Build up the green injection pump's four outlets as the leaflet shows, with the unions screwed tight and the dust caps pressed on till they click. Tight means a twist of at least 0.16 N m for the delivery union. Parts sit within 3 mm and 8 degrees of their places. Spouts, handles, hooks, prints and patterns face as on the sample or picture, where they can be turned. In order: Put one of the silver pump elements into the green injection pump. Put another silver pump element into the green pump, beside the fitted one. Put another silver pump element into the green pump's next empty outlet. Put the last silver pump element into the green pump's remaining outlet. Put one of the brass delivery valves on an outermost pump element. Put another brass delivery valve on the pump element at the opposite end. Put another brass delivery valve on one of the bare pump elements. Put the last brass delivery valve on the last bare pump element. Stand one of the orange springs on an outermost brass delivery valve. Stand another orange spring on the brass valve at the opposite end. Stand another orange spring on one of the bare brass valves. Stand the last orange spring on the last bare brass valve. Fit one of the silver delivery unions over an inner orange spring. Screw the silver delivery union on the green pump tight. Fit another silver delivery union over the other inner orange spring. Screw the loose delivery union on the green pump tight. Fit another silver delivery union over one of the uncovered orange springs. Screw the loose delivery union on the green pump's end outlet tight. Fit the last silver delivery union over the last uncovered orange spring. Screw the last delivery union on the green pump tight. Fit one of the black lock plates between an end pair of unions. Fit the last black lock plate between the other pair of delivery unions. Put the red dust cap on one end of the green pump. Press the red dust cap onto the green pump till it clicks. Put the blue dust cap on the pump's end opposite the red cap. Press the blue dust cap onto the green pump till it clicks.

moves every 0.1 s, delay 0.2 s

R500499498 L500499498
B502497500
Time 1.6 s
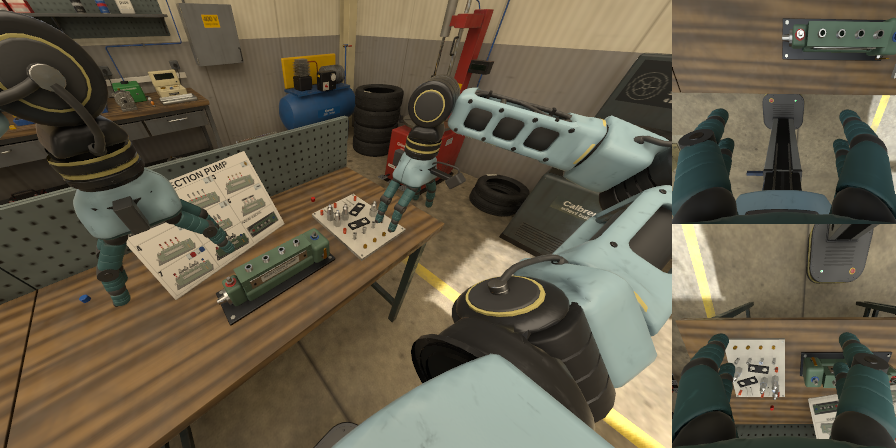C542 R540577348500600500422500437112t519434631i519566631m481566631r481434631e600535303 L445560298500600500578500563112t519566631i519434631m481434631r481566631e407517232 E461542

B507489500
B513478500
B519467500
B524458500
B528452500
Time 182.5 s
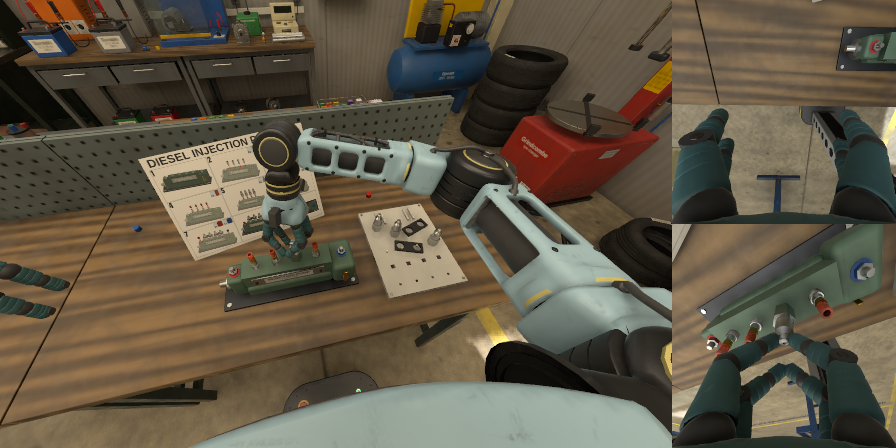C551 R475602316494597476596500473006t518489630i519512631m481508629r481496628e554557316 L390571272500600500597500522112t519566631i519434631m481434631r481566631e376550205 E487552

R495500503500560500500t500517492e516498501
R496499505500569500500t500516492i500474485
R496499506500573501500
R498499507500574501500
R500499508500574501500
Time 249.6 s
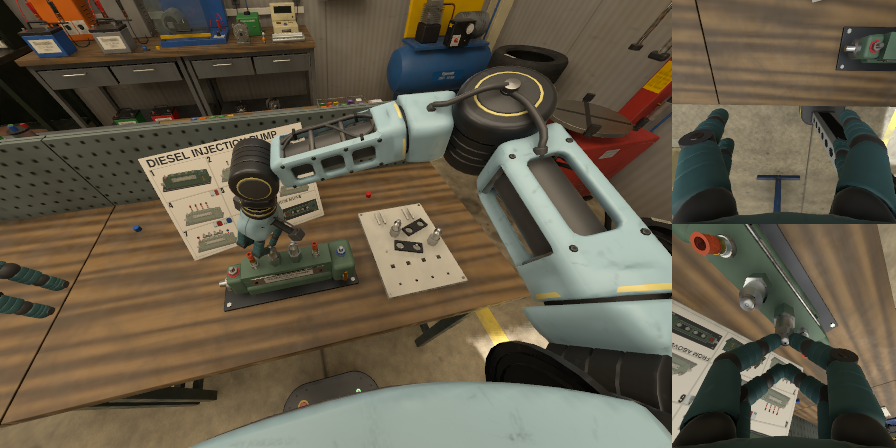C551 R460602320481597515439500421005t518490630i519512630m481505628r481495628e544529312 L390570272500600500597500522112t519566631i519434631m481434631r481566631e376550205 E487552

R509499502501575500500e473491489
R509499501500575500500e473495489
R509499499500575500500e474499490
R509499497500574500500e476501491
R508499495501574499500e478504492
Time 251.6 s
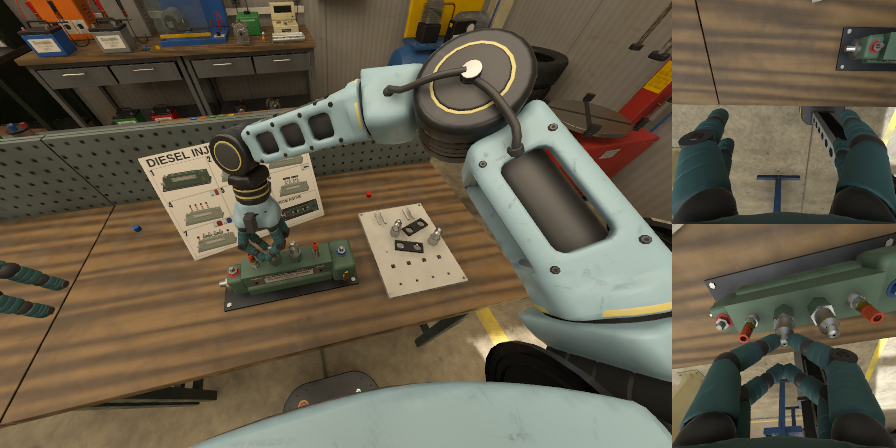C551 R463602313497597475599500487007t518489630i519512631m481506628r481494628e533519304 L390570272500600500597500522112t519566631i519434631m481434631r481566631e376549205 E487552

R502496500500495500500t500494500i500505499m500508501r500493501e499501500
R505495499500478500500i500504500m500508502r500492502e503514510
R508494500500458500500i500502500m500507502r500493502e504527516
R509494501500443500500m500505502r500495502e498529513
R510495502500433500500e491525507
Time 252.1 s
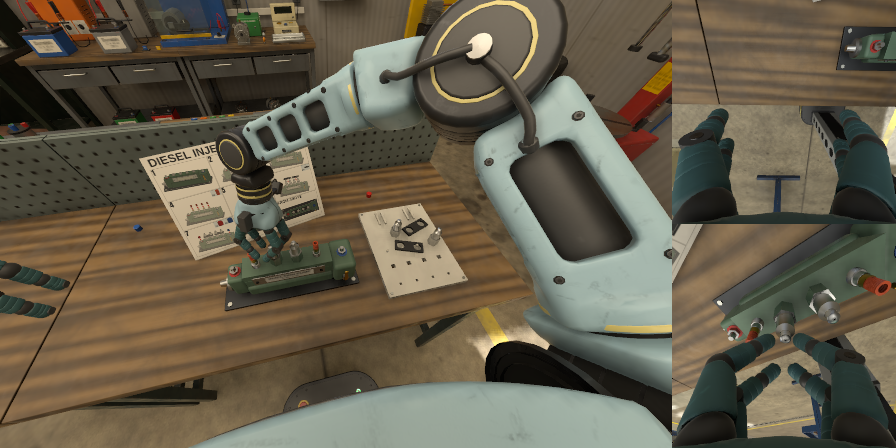C551 R463601313496597475599500484019t518482631i519518631m481514630r481486629e532519304 L390571272500600500597500522112t519566631i519434631m481434631r481566631e376550206 E487552

R509497502500428500500r500498501e486518501
R508499503500427500500e486512498
R508500505500426500500m500501500e488506496
R507500507500426500500e491504497
R505499508500426500500e495500497
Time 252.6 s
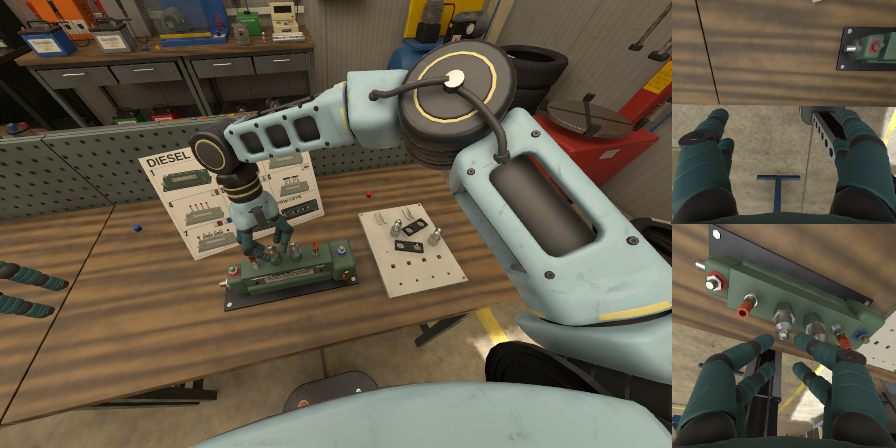C551 R467600314518597483569500573020t518482631i519518631m481518631r481482631e529526305 L390570272500600500597500522112t519566631i519434631m481434631r481566631e377550205 E487552

R502499508500426500500e499498498
R501499508500426500500e503496500
R499499507500427500500e507496502
R497499507500427500500e511496504
R496500506500426500500e515497506
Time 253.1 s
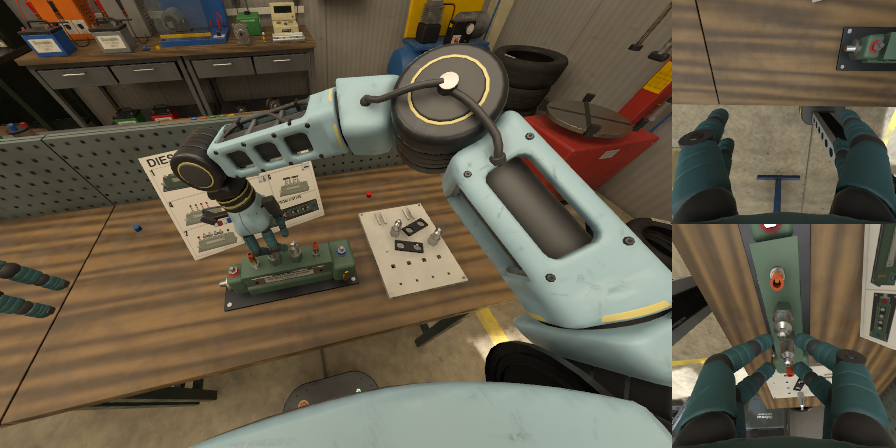C551 R468600319523597508470500595020t518482631i519518631m481518631r481482631e529525305 L390570272500600500597500522112t519566631i519434631m481434631r481566631e376549205 E487552

R494500504500426500500e518498507
R493499503500426500500e522501509
R493499501500426500500e523503510
R493499499500426500500e524507511
R493500497500426500500e525510511
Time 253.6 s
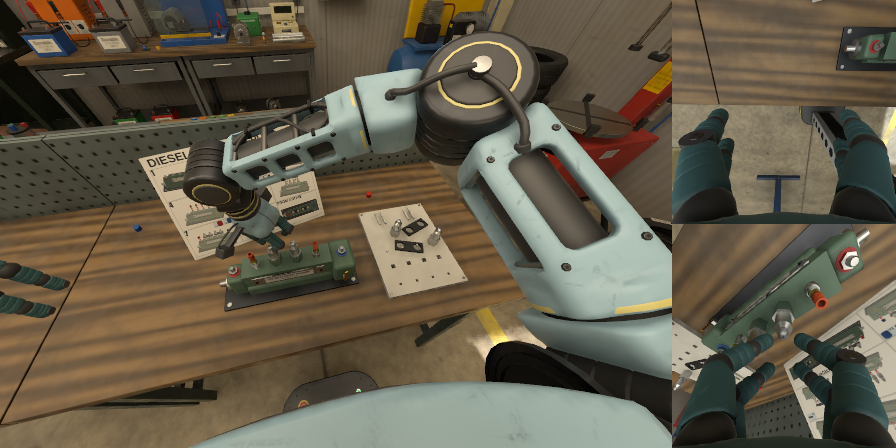C551 R465600322505597524402500520020t518482631i519518631m481518631r481482631e537524308 L390570272500600500597500522112t519566631i519434631m481434631r481566631e376549205 E487552

R493499495500427501500e524513511
R494499494500427501500e522518511
R496499493500426501500e520520510
R497500492500426501500e515523509
R499500491500426501500e510522507
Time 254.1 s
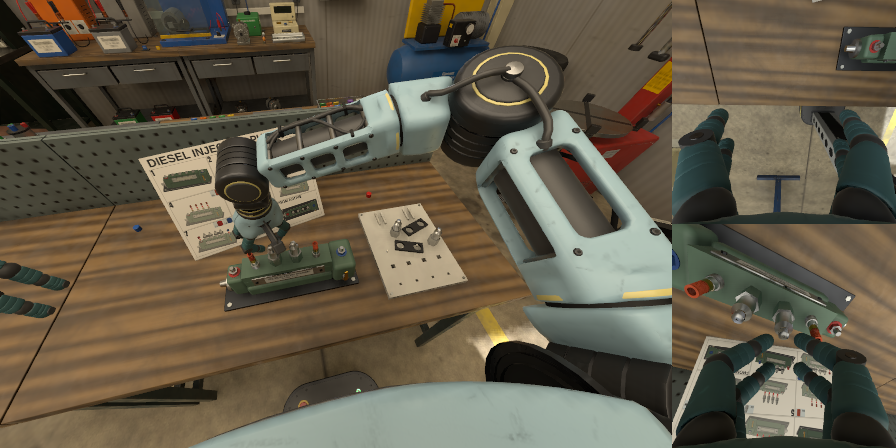C551 R461600320482597516434500425020t518482631i519518631m481518631r481482631e546530313 L390570272500600500597500522112t519566631i519434631m481434631r481566631e376550205 E487552

R500500491501426501500
R502499491501426501500
R504499490500426501500e491523503
R506500491500426500500e486517500
R507501492500428501500t500504500i500496500m500495500r500505500e482515499
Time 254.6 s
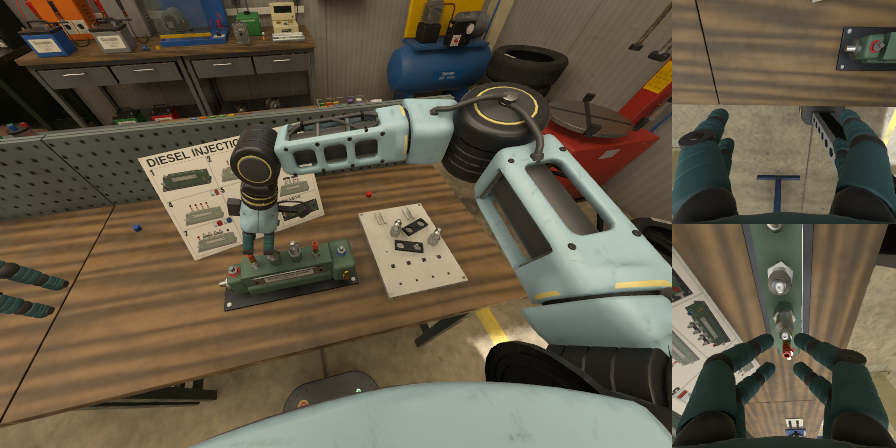C551 R460600316477597492534500406020t518482631i519518631m481518631r481482631e548539315 L390570272500600500597500522112t519566631i519434631m481434631r481566631e376549205 E487552

R507504494500438501500e482512498
R506507496500452501500m500495500r500505500
R505506497500471500500t500504500i500496500m500495500r500505500
R503503498500486500500i500496500m500495500r500504500
Rt500504500i500496500
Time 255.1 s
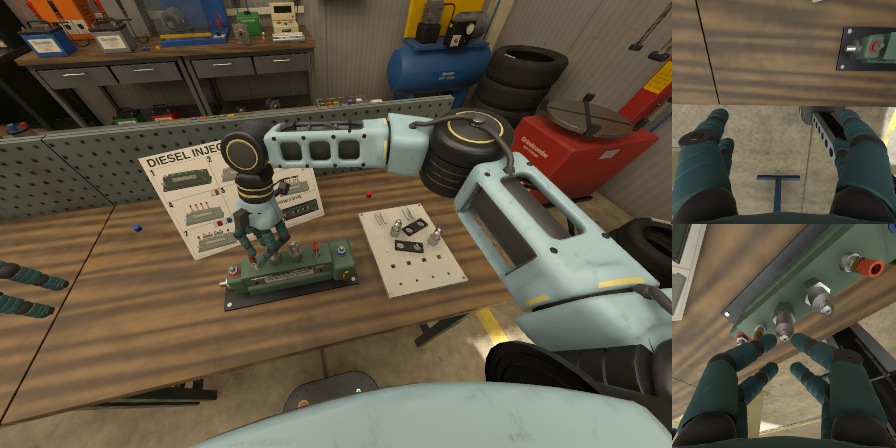C551 R462602313492597476594500467013t518486631i519515631m481514631r481487631e543544315 L390570272500600500597500522112t519566631i519434631m481434631r481566631e376550205 E487552

Rt500503499i500495498m500494498r500506498
Rt500511495i500482491m500483491r500518491
Rt500518490i500471483m500473483r500528483
hold
Rt500518491i500471483m500476485
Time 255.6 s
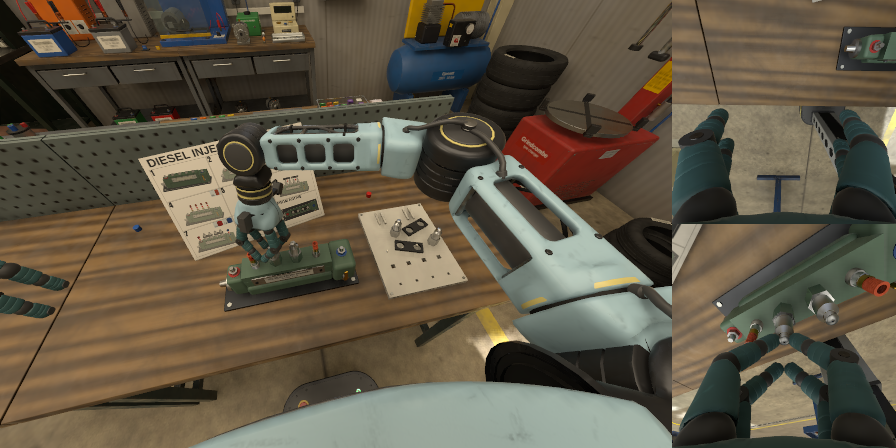C551 R463602313494597476597500474006t518489630i519512630m481506629r481494629e542544314 L390570272500600500597500522112t519566631i519434631m481434631r481566631e376550205 E487552

Rt501518491i500470482m500475484r500525483
Rt501519490i500469481m500474483r500526482
hold
hold
R501500500500510500500
R499500501500523500500
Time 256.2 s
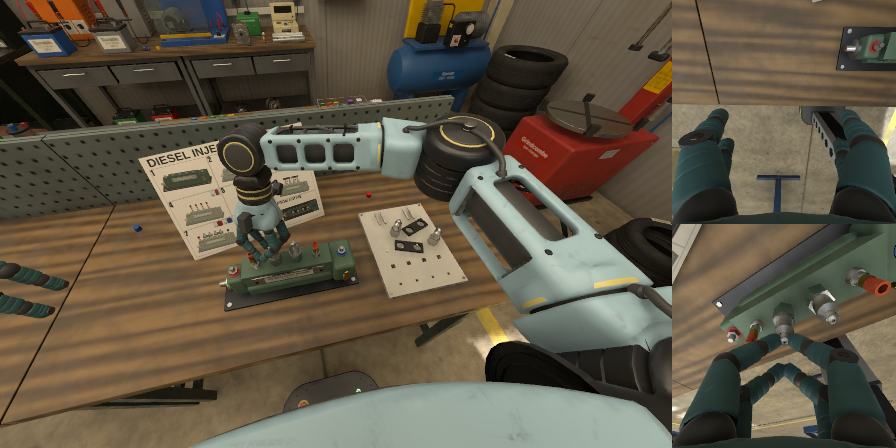C551 R463602313494597476597500474005t519490629i519511630m481505629r481495629e542544315 L390570272500600500597500522112t519566631i519434631m481434631r481566631e376550205 E487552

R497499502500542500500e512494502
R496499504501558500500
R496499506501568500500t500518491r500525483
R497500507500572500500e513483500
R498499508500574501500e508478498
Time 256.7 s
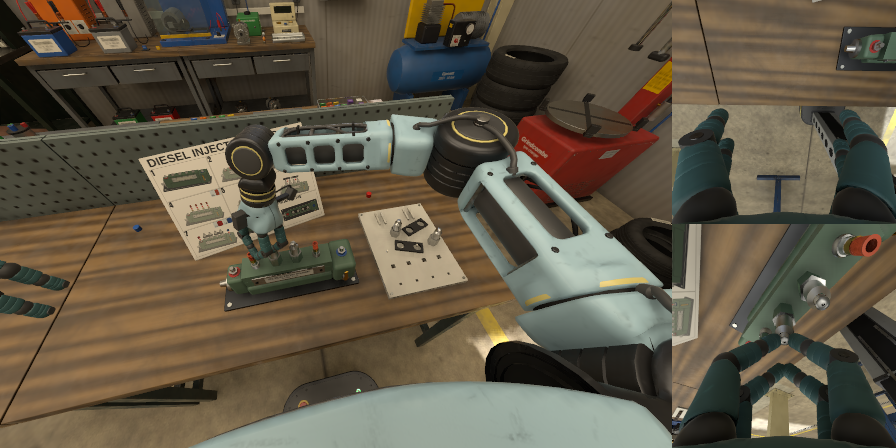C551 R461602315482597484565500424005t519490629i519511630m481505629r481495629e547542315 L390570272500600500597500522112t519566631i519434631m481434631r481566631e376550205 E487552

R500500508500574501500e503475496
R502500508500574501500
R504500508500574500500
R505499507500574500500e484480492
R507500506500575500500e479480490
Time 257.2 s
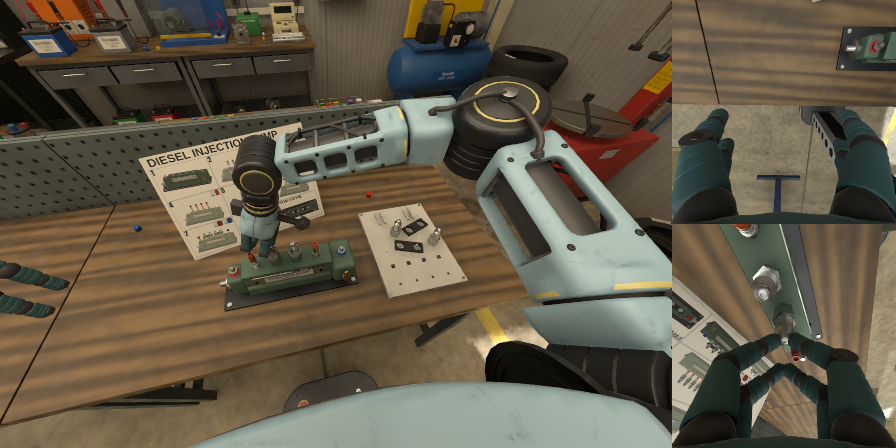C551 R460602319477597508466500406005t519490630i519511630m481505629r481495629e548533314 L390570272500600500597500522112t519566631i519434631m481434631r481566631e376550205 E487552

R508499505500575501500i501470482m500475484e476482489
R509499503500575501500
R510500501501574500500
R510500500501574500500e473496490
R510500498501574500500e474498490
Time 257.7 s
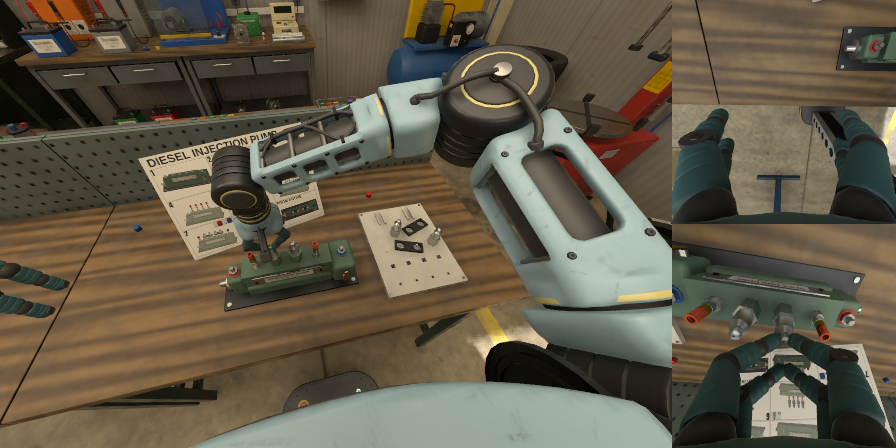C551 R463602321496597524401500484005t519490630i519511630m481505629r481495629e539526310 L390570272500600500597500522112t519566631i519434631m481434631r481566631e376550205 E487552

R509499496501574500500i501471482m500476484r500524484e476500490
R508499494500574500500e478504492
R507500493500574500500e482505493
R505500492500574500500t500518491i501471483e485506495
R504500491501574500500e489506497
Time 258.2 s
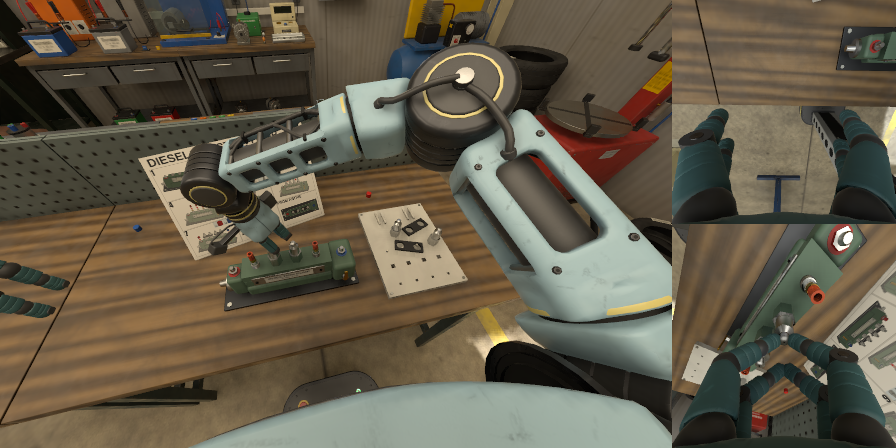C551 R467602320519597515438500578005t519490630i519511630m481505629r481495629e530526306 L390570272500600500597500522112t519566631i519434631m481434631r481566631e376549206 E487552

R502500491500574500500e493506499
R500500491500575500500i501472483m500476485e498506501
R498499491500575500500i501472483e502503502
R497499492500574500500i501472483e506500503
R495499493500574500500i501472483e510497504
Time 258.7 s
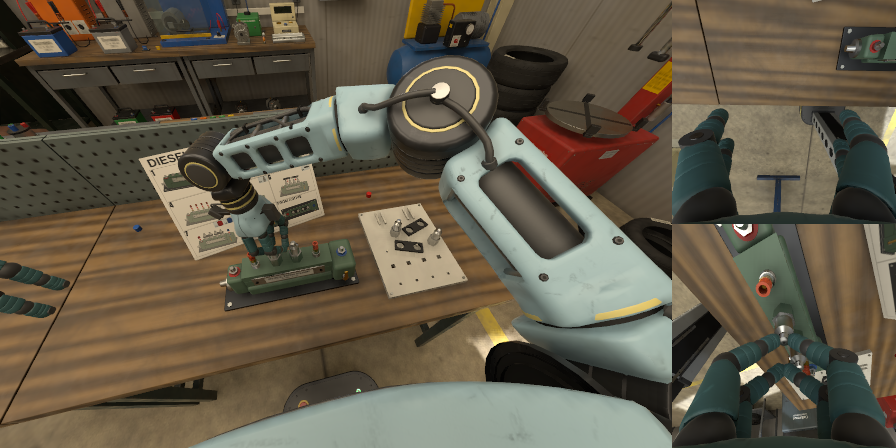C551 R468603316523597491538500592005t518490630i519511630m481505629r481495629e528528306 L390570272500600500597500522112t519566631i519434631m481434631r481566631e376550206 E487552

R494499494500574500500i501472483e513494504
R493500496500574500500i501472483e515490503
R492500498500572500500t500513494i501478488m500482489r500518489e515487501
R493499498500561500500t500505498i500492497m500494497r500507497e506476492
R495499499500548501500t500499500i500501500m500501500r500499500e494466480
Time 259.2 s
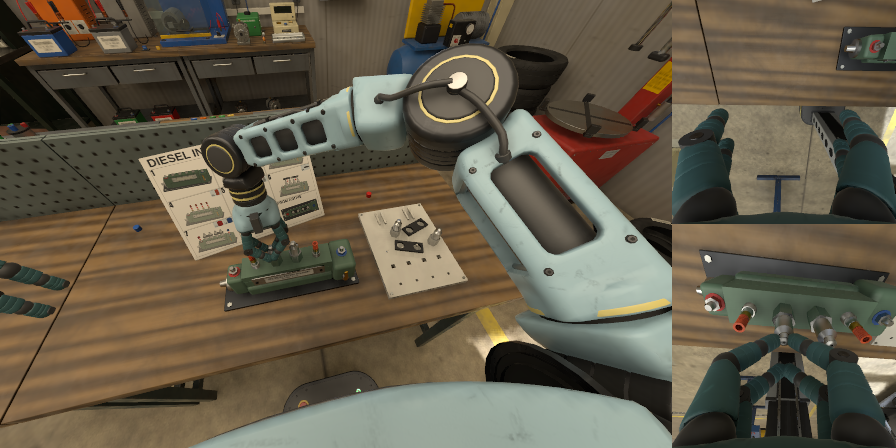C551 R464603313504597476599499512005t518490630i519511630m481505629r481495629e533525307 L390570272500600500597500522112t519566631i519434631m481434631r481566631e376550205 E487552

R497499500500530501500t500497500i500503500m500503500r500497500e489470479
R500499500500514501500t500495500i500504500m500504500r500495500
R502497500500497500500t500493501i500506500m500508501r500491501e499501500
R504495499500483500500t500495500m500509501r500491501e504513510
R506494500500464500500t500498500i500502500m500508501r500492501e505526516
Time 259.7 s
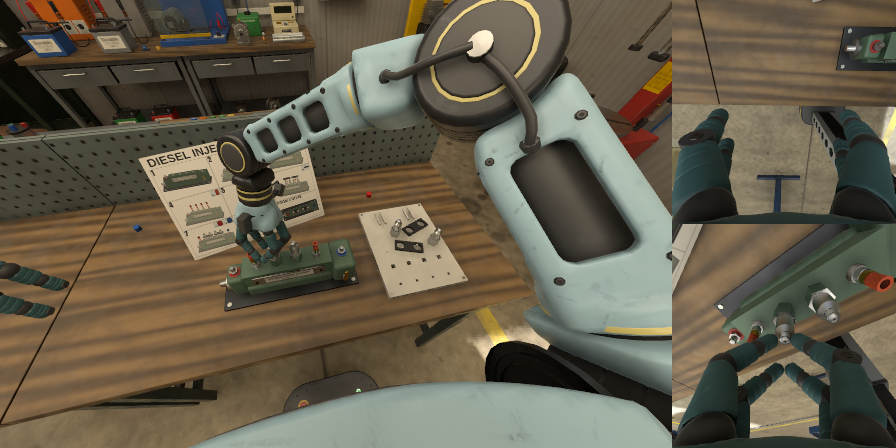C551 R463602313493597476596500471016t518484630i519516631m481510629r481490629e532516302 L390570272500600500597500522112t519566631i519434631m481434631r481566631e377550206 E487552

R508494500500449500500t500499500m500505501
R509495502500437500500t500500501
R510497502500431500500r500499501
R509498503500428500500e485512498
R508499505500427500500e487507496
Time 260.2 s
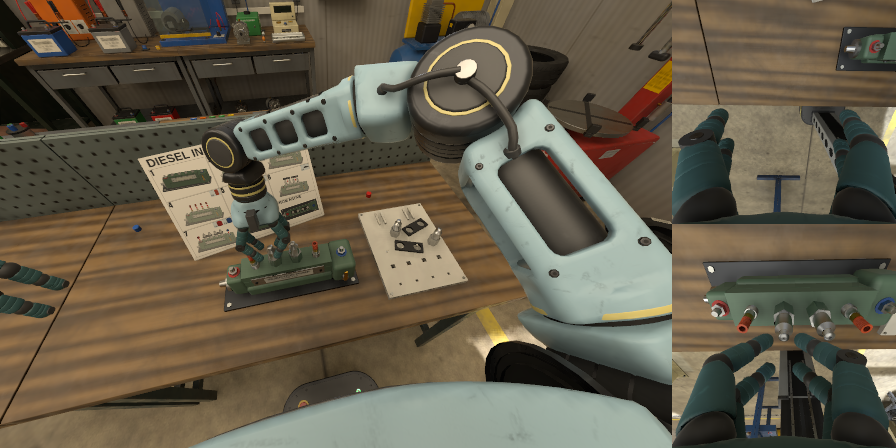C551 R465600314510597477591500540021t518482631i519518631m481518631r481482631e531524306 L390570272500600500597500522112t519566631i519434631m481434631r481566631e376549205 E487552

R507500506500428500500e489504496
R505501507500432500500t500505500i500496501m500496501r500505500e493502497
R504504505500444500500r500506500e495503499
R502507503500459500500t500505500i500496500m500495500r500506500e497504500
R502507502500476500500t500505500i500495500m500494500r500506500e498503500
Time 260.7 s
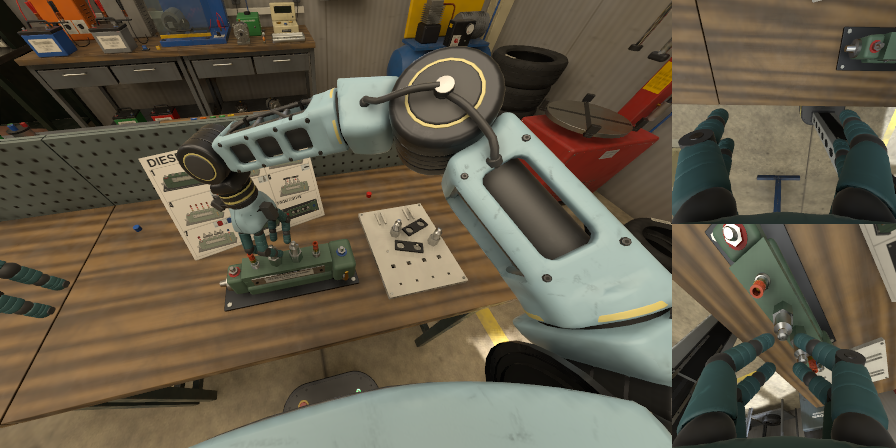C551 R468601317524597496517500599015t518485631i519516631m481516631r481485631e527526305 L390570272500600500597500522112t519566631i519434631m481434631r481566631e376550205 E487552

Rt500501499i500498499m500497499r500502499
R502501500t500507497i500490496m500490496r500510496
Rt500513493i500480490m500481490r500519490
Rt500519490i500472484m500474484r500526484
Rt500521489i500470482m500474483r500525483
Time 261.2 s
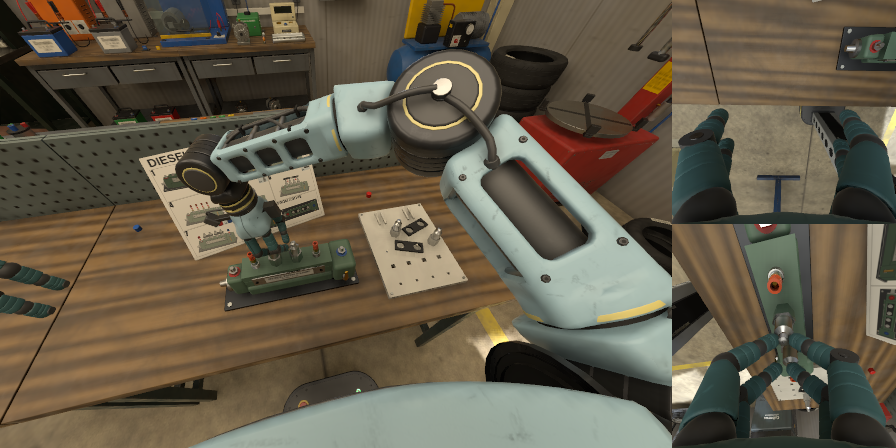C551 R468603318525597501496500600007t518488630i519511630m481506629r481494629e527527305 L390570272500600500597500522112t519566631i519434631m481434631r481566631e376549206 E487552

Rt500522488i500469480m500474482r500526482
hold
hold
R501499498500512500500
R501499496500527500500
R500499494500545500500
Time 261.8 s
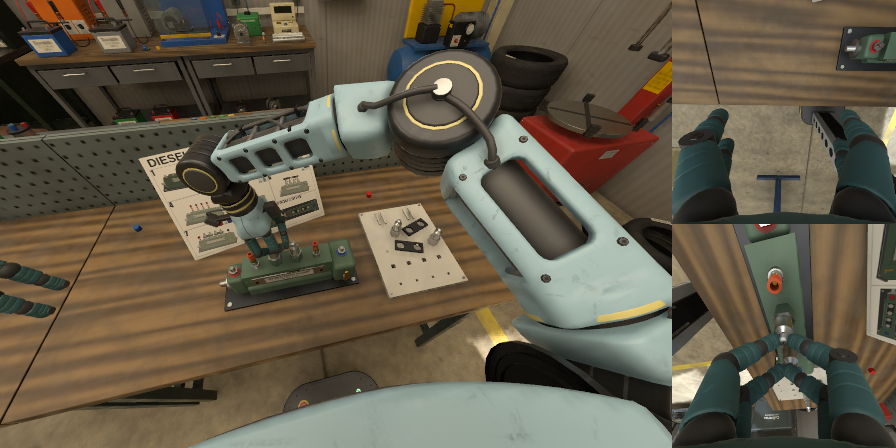C551 R468603317525597500499500600005t518489630i519511630m481505628r481495628e527527305 L390570272500600500597500522112t519566631i519434631m481434631r481566631e376549206 E487552

R499499493500560500500e501501501
R497499492500568500500e504499502
R495499493500572500500e508496502
R494499494500574500500e512493503
R493499495500573500500t500516492i500476486m500480487r500520487e514491503
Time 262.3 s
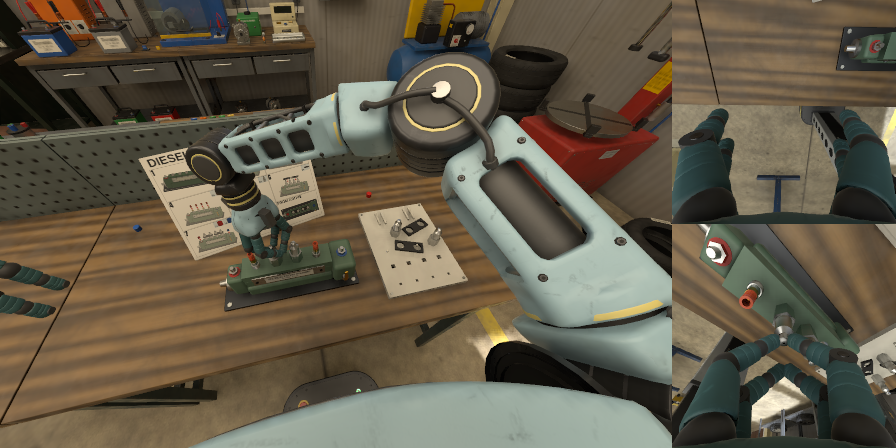C551 R467603314518597482571500570005t518489630i519511630m481505628r481495628e529527306 L390570272500600500597500522112t519566631i519434631m481434631r481566631e376550205 E487552

R493499497500563500500t500506498i500491497m500493497r500507497e513489501
R495499498500550500500t500499500i500501500m500501500r500499500
R497499499500531500500t500497500i500503500m500503500r500497500
R500499499500513500500t501500500i500500499m500500499r500500499
R503497499500488500500t500498500i500501500m500501500r500499500
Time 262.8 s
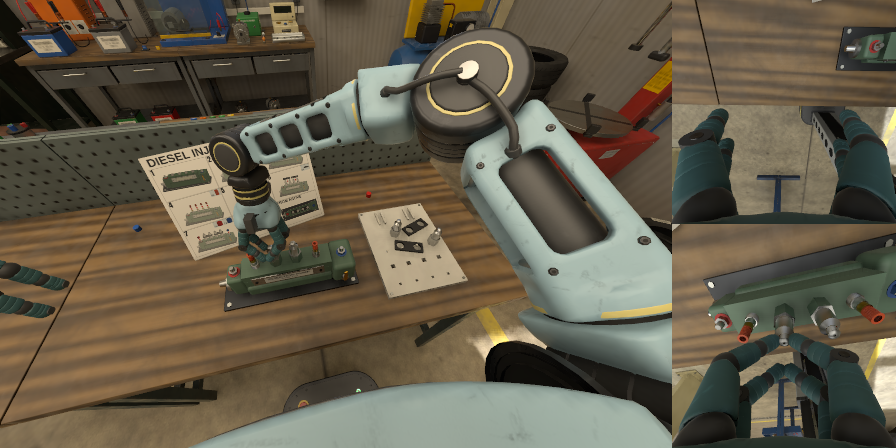C551 R463603313499597475600500494010t518487630i519513631m481508629r481493629e533523306 L390570272500600500597500522112t519566631i519434631m481434631r481566631e376550205 E487552

R506496499500467500500t500491500i500508500m500510501r500489501
R507494500500450500500t500486500i500515500m500516502r500483502e488510499
R508494501500441500500t500489501i500512500m500515502r500484502e485509497
R508494503499436500500i500507500m500511501r500489501e483508496
R507496504498435499500m500506501r500494501e482509495
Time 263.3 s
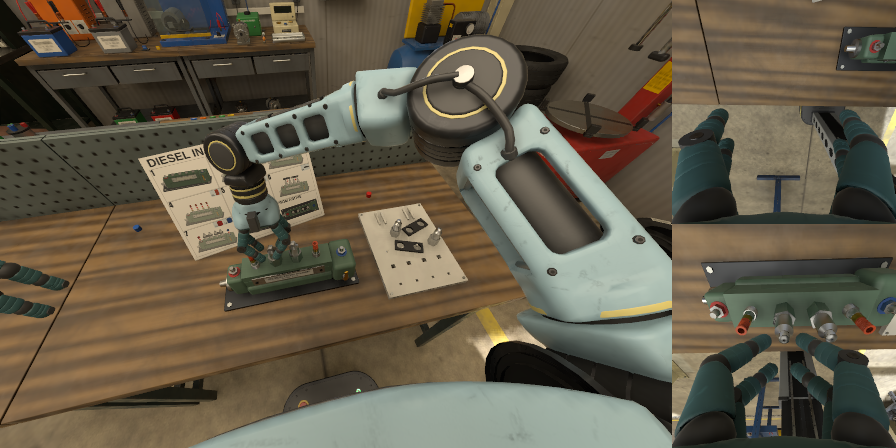C551 R465601314510597477593500537033t518475630i519525631m481520630r481480630e531525306 L390570272500600500597500522112t519566631i519434631m481434631r481566631e376550205 E487552

R506497505497435497500e481510494
R505498506498435496500e482507493
R504499506498435495500t501500500m500501500r500499500e484504492
R502499506499434495500e488500493
R501499506500434494500e492496493
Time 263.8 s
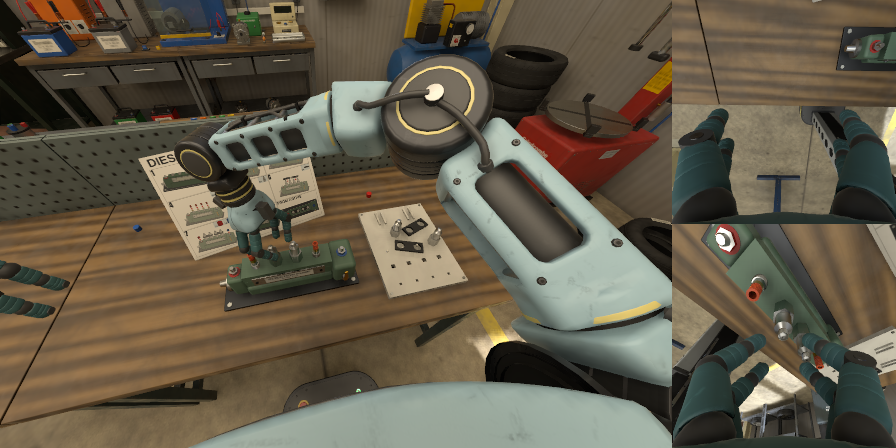C551 R468600316528596493525500597037t518474631i519527631m481526631r481474631e525528304 L390570272500600500597500522112t519566631i519434631m481434631r481566631e376549205 E487552

R499499505501435495500e497493495
R498499505502435495500e502490497
R497498504503435496500e508488500
R496498503504435496500e514486502
R496498502505435497500e519486504
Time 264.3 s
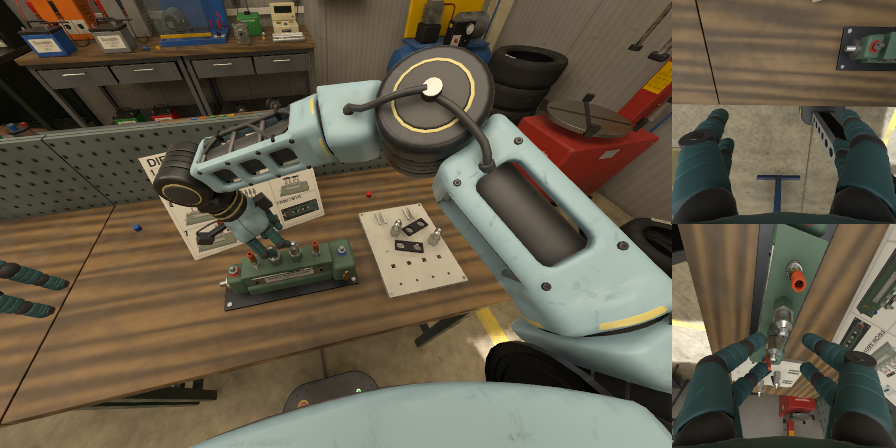C551 R467600320528593523436500577037t519474631i519527631m481526631r481474631e525524302 L390570272500600500597500522112t519566631i519434631m481434631r481566631e376549206 E487552

R496499501505435498500e524486506
R496499500505435499500e530488508
R496499498505435500500e535491510
R496499497505435501500e540495512
R497499496505435502500e544500513
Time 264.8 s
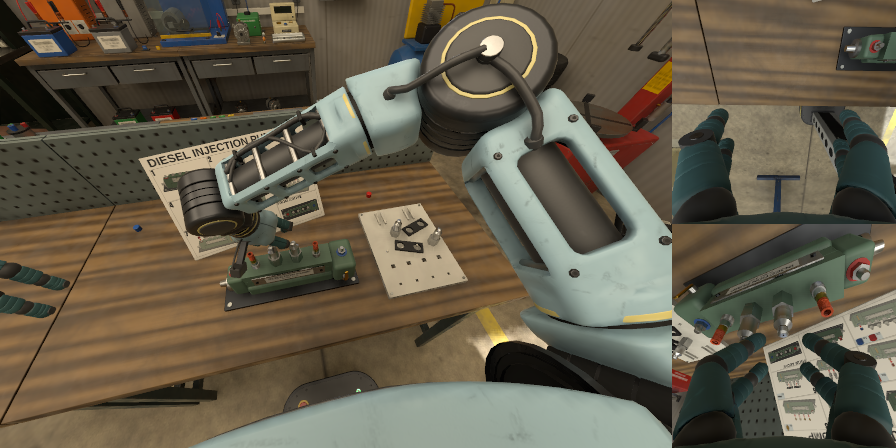C551 R464600321497590543400500494037t519474631i519527631m481526631r481474631e535519305 L390570272500600500597500522112t519566631i519434631m481434631r481566631e376550206 E487552

R497499495505435502500e548506514
R498499494504435503500e548512513
R499499494503435504500e547519513
R500498495502435505500
R501498495502435506500
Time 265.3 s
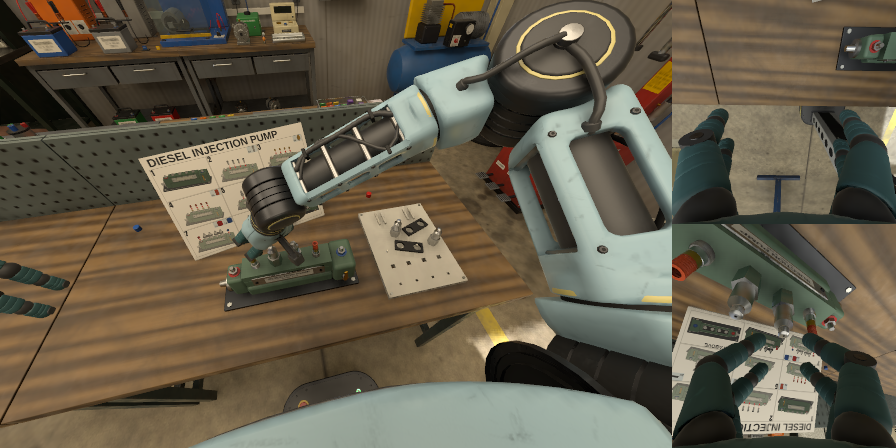C551 R461599319459587526446500416037t519474631i519527631m481526631r481474631e554521311 L390570272500600500597500522112t519566631i519434631m481434631r481566631e376550205 E487552

R501499496501438507500
R502500497500443507500
R502506497500456505500
R502512497500471504500e499529504
R502520498500485502500
